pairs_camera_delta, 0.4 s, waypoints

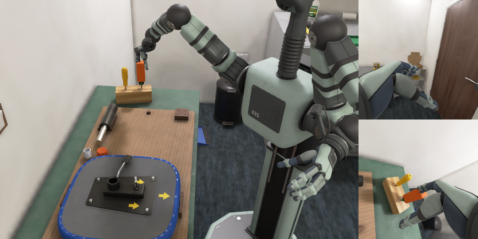R -180 -270 1656, -2 82 58, -52 -50 69, 81, tips 12 -9 104, 20 86 105, 5 87 106, -8 34 55. L 234 123 738, -89 41 21, 4 -37 93, 81, tips 13 10 103, 18 -89 104, 3 -89 105, -11 -90 102. Base. Camera 992, 2 -82 -58

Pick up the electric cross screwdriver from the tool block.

R: position x=-13 y=-44 z=+70 rotation rx=-0.3 ry=+20.2 rz=+14.4 thumb thumb_x=+0 thumb_y=+0 thumb_z=+0 index index_x=+0 index_y=+1 index_z=+0 middle middle_x=+0 middle_y=+0 middle_z=+0 ring ring_x=+0 ring_y=+0 ring_z=+0 | L: position x=+0 y=+0 z=+0 | base forward=+0 left=+0 turn_left=+0.0
